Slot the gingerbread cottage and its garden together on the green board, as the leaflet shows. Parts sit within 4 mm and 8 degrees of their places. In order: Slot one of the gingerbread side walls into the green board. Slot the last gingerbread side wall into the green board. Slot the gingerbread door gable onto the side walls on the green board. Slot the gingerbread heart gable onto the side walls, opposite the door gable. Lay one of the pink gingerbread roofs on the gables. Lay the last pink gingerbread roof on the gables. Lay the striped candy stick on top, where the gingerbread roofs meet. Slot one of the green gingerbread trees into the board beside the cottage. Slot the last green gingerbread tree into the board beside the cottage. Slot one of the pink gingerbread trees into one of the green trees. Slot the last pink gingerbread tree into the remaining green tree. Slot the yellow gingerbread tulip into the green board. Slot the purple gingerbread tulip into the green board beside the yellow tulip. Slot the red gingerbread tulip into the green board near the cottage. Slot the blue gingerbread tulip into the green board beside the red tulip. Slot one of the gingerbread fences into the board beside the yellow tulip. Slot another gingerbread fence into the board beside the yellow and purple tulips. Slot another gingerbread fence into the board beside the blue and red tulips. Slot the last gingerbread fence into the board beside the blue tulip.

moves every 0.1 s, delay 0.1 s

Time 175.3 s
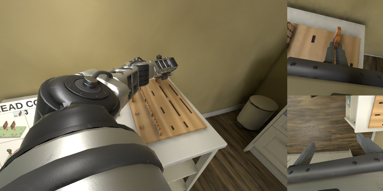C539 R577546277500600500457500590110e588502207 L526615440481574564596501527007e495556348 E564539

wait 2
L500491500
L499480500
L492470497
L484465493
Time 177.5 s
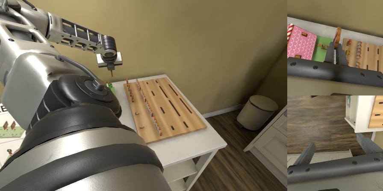C539 R577546277500600500457500590110e588502207 L453581407481574565596500527007e423506321 E564539

L487516494
L496514498
L500509500
L500505501
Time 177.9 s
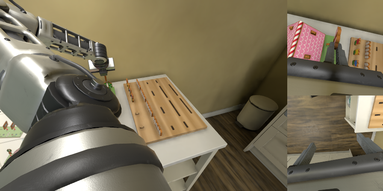C539 R577546277500600500457500590110e588502207 L448588404481574564596501527007e422507321 E564539

hold
hold
L500500500
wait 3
L500501499
L500502499
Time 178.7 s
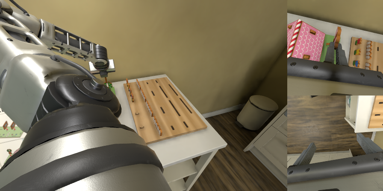C539 R577546277500600500457500590110e588502207 L448588405481574564596501528007e422508321 E564539

L500504500
L500505500
L500505500
L500505500
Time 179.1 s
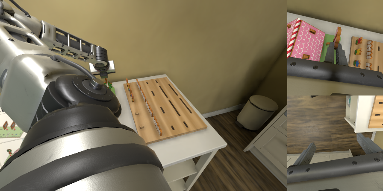C539 R577546277500600500457500590110e588502207 L448590404481574564596501528007e422508322 E564539

L500506500
L500506500
L500506500
L500505500
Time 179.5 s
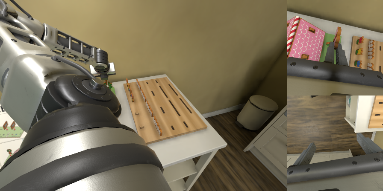C539 R577546277500600500457500590110e588502207 L448593404481574564596500528007e423509323 E564539

L500505500
L500505500
L500505500
L500506500
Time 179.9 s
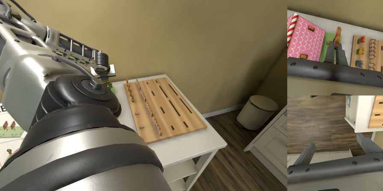C539 R577546277500600500457500590110e588502207 L448595404481574564596500528007e423510324 E564539

L500506500
L500505500
L500505500
L500505500
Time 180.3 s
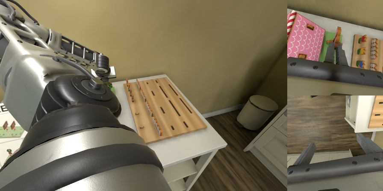C539 R577546277500600500457500590110e588502207 L448598404481574564596501528007e424512325 E564539

L500506500e498507501
L500506500e498507501
L500505500e501502502
L500505499e501502502
